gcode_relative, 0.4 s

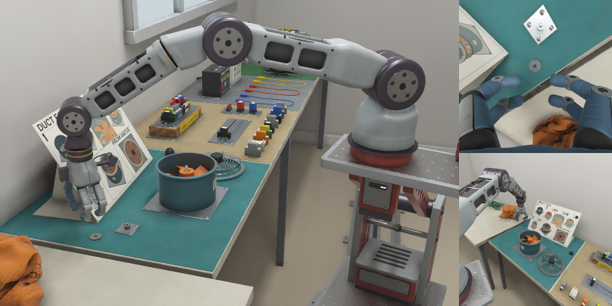R 712 -580 76, 0 0 -100, 40 92 0, 41, tips 19 -29 130, 18 29 131, -18 28 130, -18 -28 130. Base. Camera 1486 264 713, -80 -45 -40, -50 87 0

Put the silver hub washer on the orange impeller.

G91 G1 X0.2 Y-0.1 Z-23.0 A0.3 B0.4 C5.7 S41.1
